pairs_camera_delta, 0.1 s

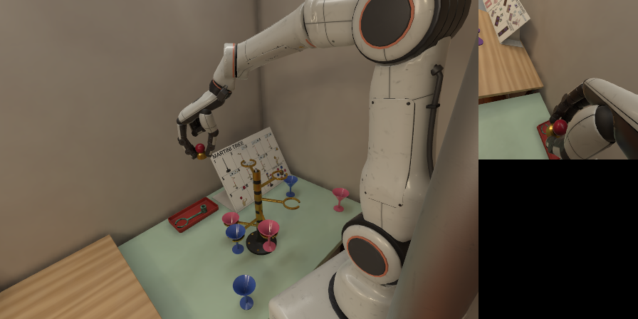R -119 -25 796, 9 86 50, -98 -2 22, 23, tips 21 45 176, 33 89 178, 9 89 178, -14 61 79, -31 60 72. Base. Camera 790, -9 -87 -48

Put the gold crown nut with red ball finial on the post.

position x=+31 y=+1 z=-4 rotation rx=-1.8 ry=-7.6 rz=-4.6 grip=-14 thumb thumb_x=+0 thumb_y=+10 thumb_z=-3 index index_x=-1 index_y=-5 index_z=-1 middle middle_x=+0 middle_y=-5 middle_z=-2 ring ring_x=+0 ring_y=+0 ring_z=+0 little little_x=+1 little_y=-1 little_z=+1 | base forward=+0 left=+0 turn_left=+0.0
